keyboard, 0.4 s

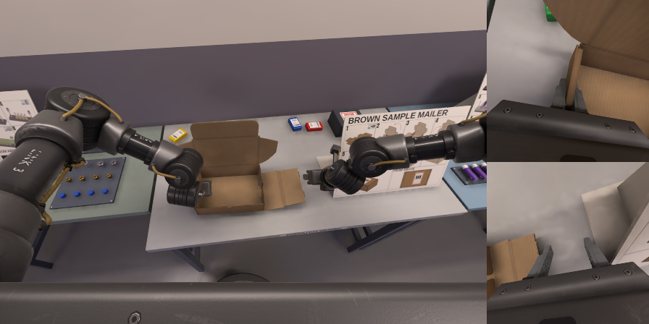R 262 636 390, -3 85 53, 100 0 6, 60. L -163 656 356, -4 85 53, 100 0 7, 9. Base. Head 0 54. Camera 687, 0 81 58, 100 0 0

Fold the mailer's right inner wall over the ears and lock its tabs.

R> a20 r6 j5 L> x2
